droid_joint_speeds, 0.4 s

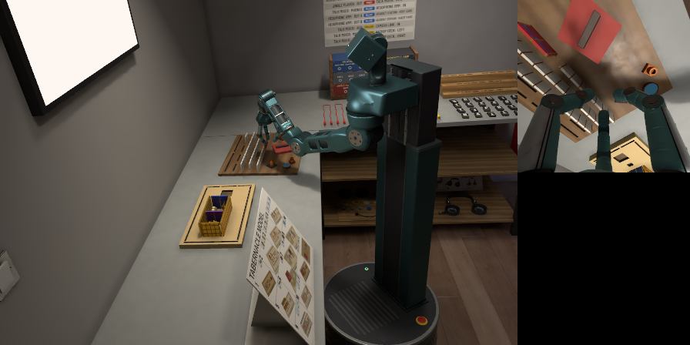R joints 73 61 76 -19 -101 -162, 213 -564 121, -2 1 -100, 20 98 0, 35, tips 0 -26 153, 22 13 152, -22 13 152. Torso joints 484. Base. Camera 957 1171 992, -31 -82 -48, -90 41 -11

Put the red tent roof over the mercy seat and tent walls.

[0.37, 0.06, -0.43, 0.20, 0.43, -0.05, 0.76, 0.000, 0.000, 0.000, 0.000, 0.000, 0.000, 0.000, 0.000, 0.000, 0.000, 0.000, 0.000, 0.000]
